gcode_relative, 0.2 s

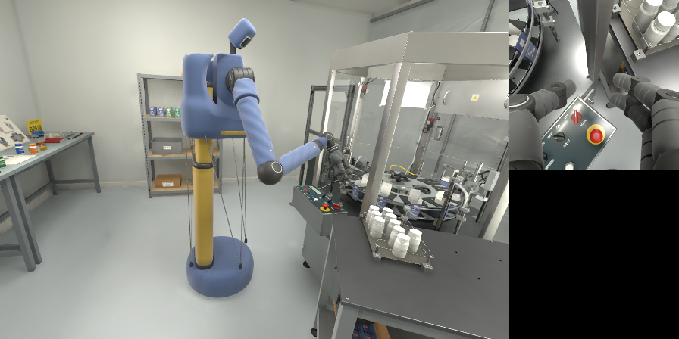R 674 -505 163, 38 -47 -79, -79 -61 -2, 49, tips 0 -37 177, 15 35 178, -15 35 178. Base. Camera -188 -1588 614, 25 91 -32, 97 -24 6

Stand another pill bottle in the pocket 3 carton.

G91 G1 X-20.7 Y-41.0 Z4.6 A-0.3 B-0.2 C-3.1 S49.4
